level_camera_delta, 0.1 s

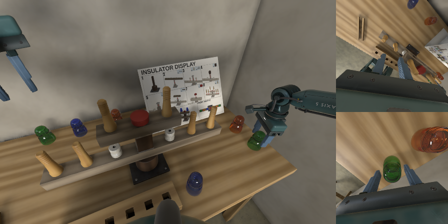R 381 473 399, 0 100 0, 2 0 100, 64. L -300 153 252, 1 100 0, 70 0 72, 34. Base. Head 0 40. Camera 533, 0 64 76, 100 0 0

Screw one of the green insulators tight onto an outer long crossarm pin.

R500499500501500500500 L500500500 B500500500 E501501
